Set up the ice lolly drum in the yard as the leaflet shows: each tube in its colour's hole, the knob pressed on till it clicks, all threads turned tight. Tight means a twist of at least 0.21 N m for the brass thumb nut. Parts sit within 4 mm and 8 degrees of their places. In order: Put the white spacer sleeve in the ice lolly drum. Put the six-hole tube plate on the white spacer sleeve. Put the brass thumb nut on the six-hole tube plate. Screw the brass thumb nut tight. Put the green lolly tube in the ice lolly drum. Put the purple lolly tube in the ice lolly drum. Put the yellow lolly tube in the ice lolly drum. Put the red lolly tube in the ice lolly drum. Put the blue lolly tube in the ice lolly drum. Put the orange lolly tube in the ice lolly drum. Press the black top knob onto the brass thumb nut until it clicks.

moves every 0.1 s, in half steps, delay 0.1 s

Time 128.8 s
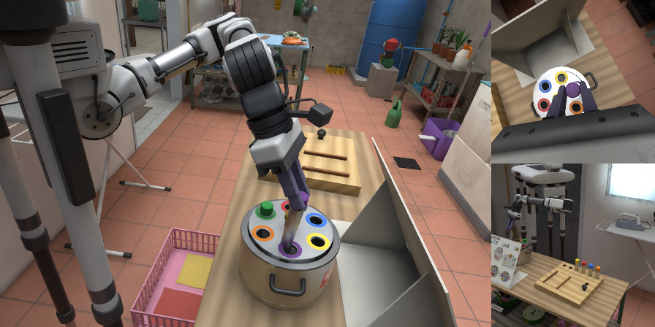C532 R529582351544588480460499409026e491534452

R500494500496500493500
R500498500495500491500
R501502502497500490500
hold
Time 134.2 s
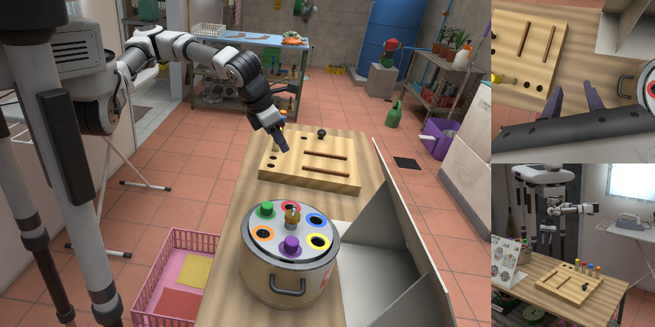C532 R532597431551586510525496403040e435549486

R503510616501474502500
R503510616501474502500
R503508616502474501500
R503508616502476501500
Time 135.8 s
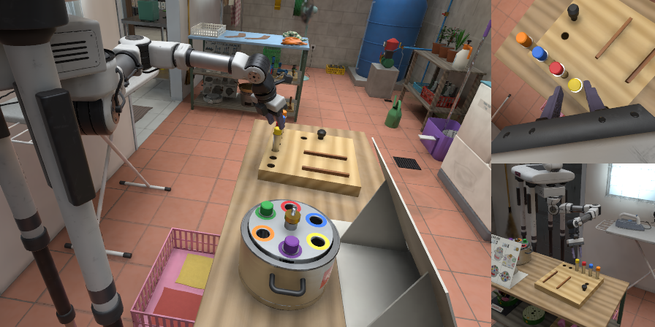C532 R536610489539587531564499424040e424557487

R510530505
R504518501
hold
R500500500
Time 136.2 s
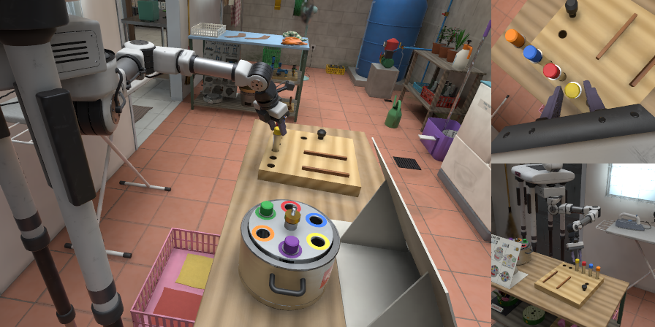C532 R538615490539587531564499424040e427560488

R498500501500500500476
hold
R500500500
hold
hold
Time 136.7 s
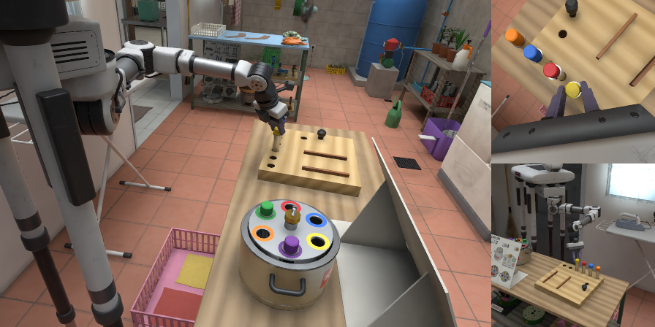C532 R538615490539587531564499424026e426560488

hold
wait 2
R500474500
R499448498
R500420492500506500500
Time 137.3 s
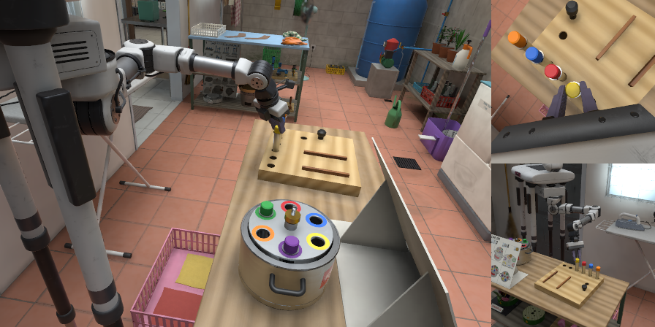C532 R538612490539587531564499424026e427559487

R503410480500514500500
R505424446500520500500
R507448410500524500500
R508468391500524500500
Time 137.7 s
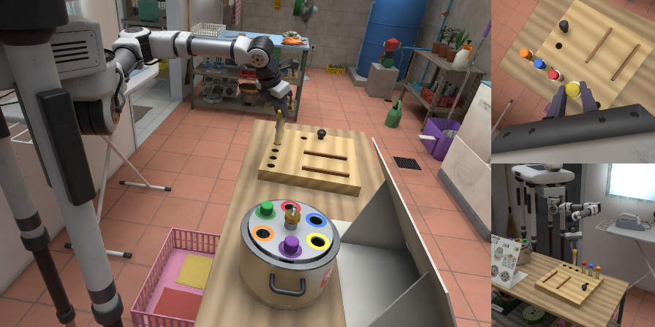C532 R538596482542587527556499417026e426551487

R508478387500524500500
R508482385500524500500
R508482385498524501500
R508482385498524501500
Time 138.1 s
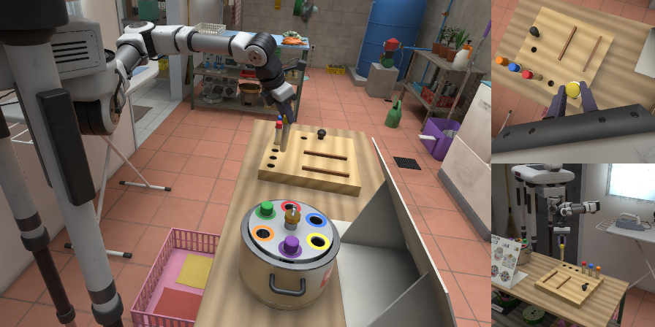C532 R540591459546587520541500409026e430547486

R508482385500524500500
R506482386500524500500
R506480386500524500500
R506482386500524500500
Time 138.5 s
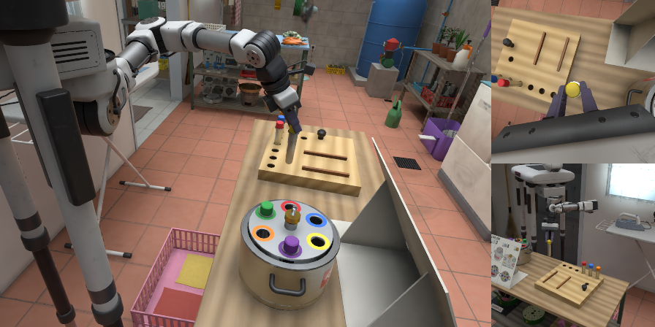C532 R540588435548587512525500403026e440543484

R508482385500524500500
R508482385498522501500
R506480386498524501500
R506480386500524500500
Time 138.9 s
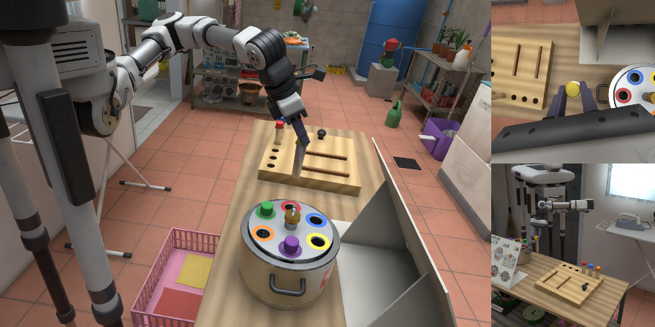C532 R541584411549587504508500400026e453539480

R506480386500524500500
R505482384499524498500
R506482386498524499500
R506480386498524501500
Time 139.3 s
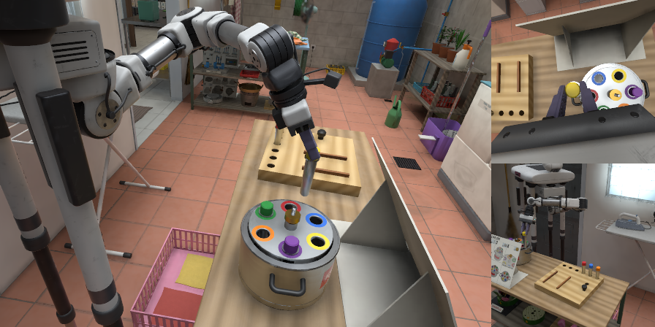C532 R542580388550587495491500400026e468534471

R506480386500522500500e574488439
R504486388500524500500
R505496396500522500500e569514444
R504516430500518500500e558540462
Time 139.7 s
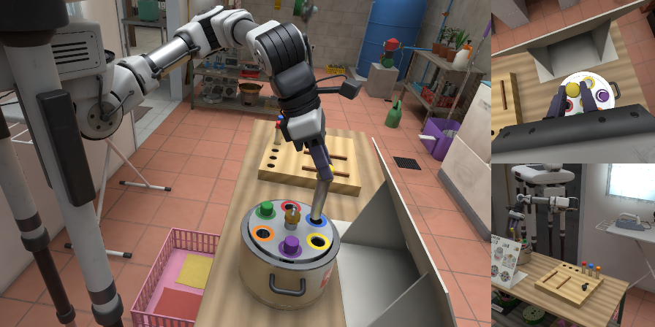C532 R543577364548587487474500403026e483532459

R502534464499512498500e535544483
R499528490
hold
hold
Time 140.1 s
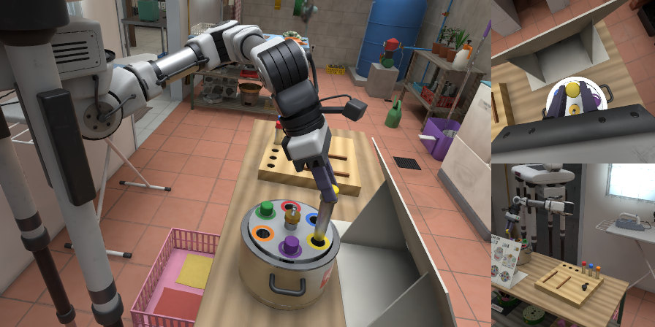C532 R543582357547587484468500405026e491538454

hold
R502510499
R503522497
R501540496
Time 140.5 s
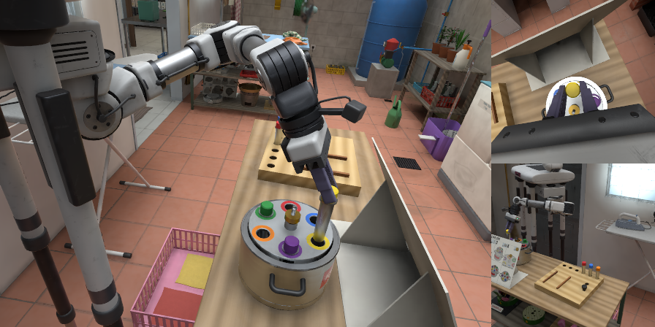C532 R543583357547587484468500405026e491539454

R499554498
R500566500
R502570501
R502566499
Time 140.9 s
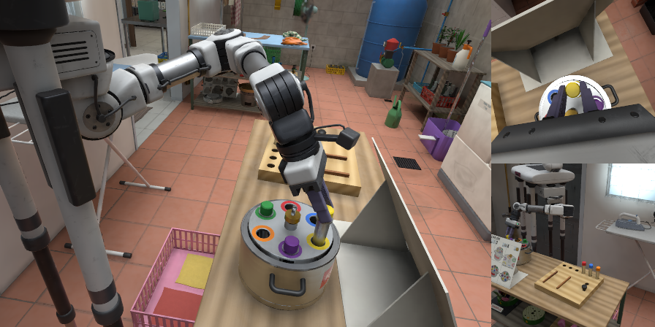C532 R543594356547587483468500405026e493543454

R500558500
R500546500
R500532500
R500516500
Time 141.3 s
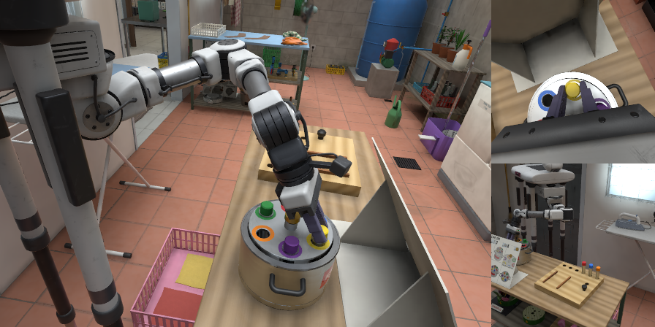C532 R543606356547587483468499405026e494549454

hold
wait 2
R500500500500500500514
hold
hold
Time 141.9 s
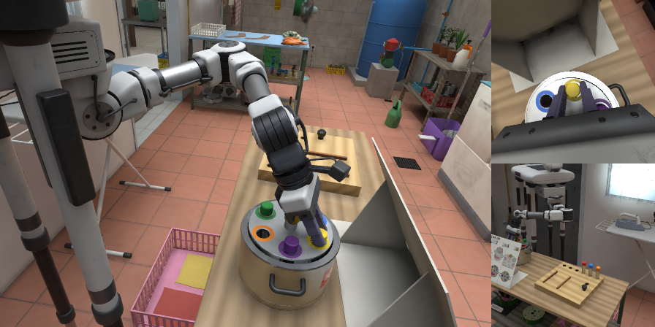C532 R543607356547587483468499405026e495550454

hold
hold
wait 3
R497478503
R494456508500498500500
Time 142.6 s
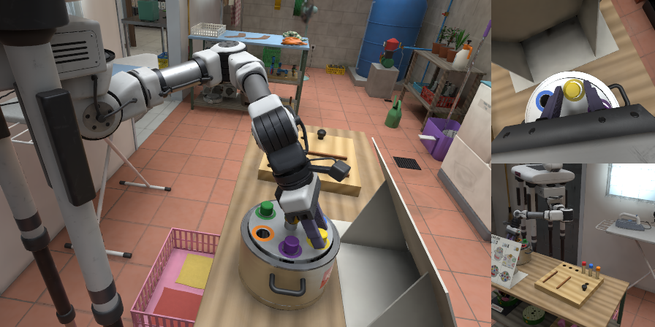C532 R543607356547587483468499405040e495550454

R493446531500490500500
R494452558501482502500
R496472585501478502500
R495492602500476500500
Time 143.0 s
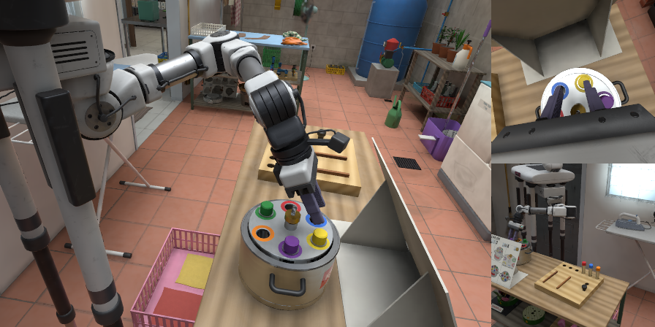C532 R542596365548587488476499403040e490545458

R495504610500476500500
R496504612500478500500
R496504612500478500500
R496506612500478500500
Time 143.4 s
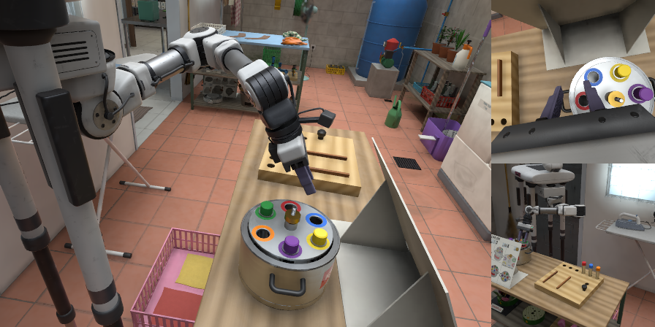C532 R541597387550587495492499400040e475545470

R493506611500478500500
R493506611501476502500
R495506610501476502500
R495506610500478500500
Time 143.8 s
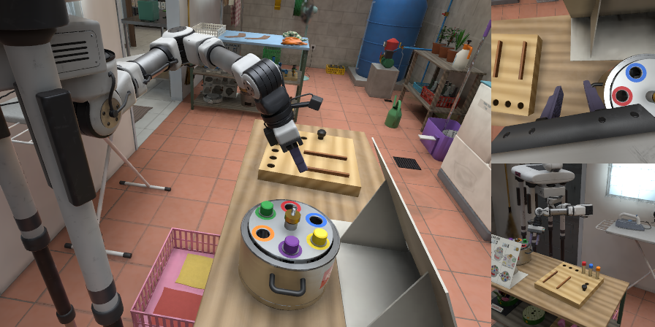C532 R541598410549587503509499400040e459547480

R493504611502478499500
R493504611502478499500
R495504610500476500500
R495506610500476500500
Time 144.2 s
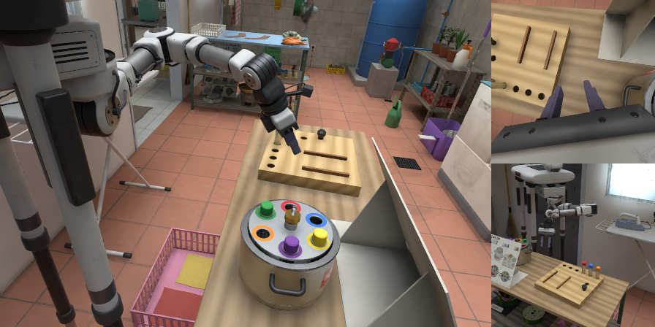C532 R540599433548587511524499403040e444549484

R494504612500478500500
R493504611500478500500
R493504611500476500500
R493506611502476501500
